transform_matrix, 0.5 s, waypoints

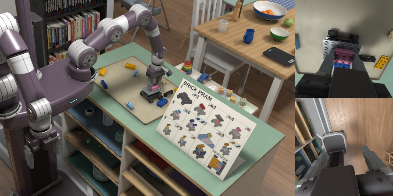R 349 -221 266, 0 0 -100, 0 -100 0, 94. L 116 603 80, 0 0 -100, 12 99 0, 46. Base. Camera 1178 -671 1283, -51 60 -61, 70 71 11
right matrix: 1.000 0.000 0.004 0.349 0.000 -1.000 0.003 -0.221 0.004 -0.003 -1.000 0.266; gripper: 0.094
left matrix: -0.993 0.117 0.000 0.116 0.117 0.993 0.001 0.603 0.000 0.001 -1.000 0.080; gripper: 0.046
base: 0.000 0.000 0.000

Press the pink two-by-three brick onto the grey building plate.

right matrix: 1.000 0.000 0.004 0.349 0.000 -1.000 0.001 -0.218 0.004 -0.001 -1.000 0.267
left matrix: -0.994 0.109 -0.003 0.116 0.109 0.994 -0.010 0.601 0.002 -0.010 -1.000 0.080; gripper: 0.059
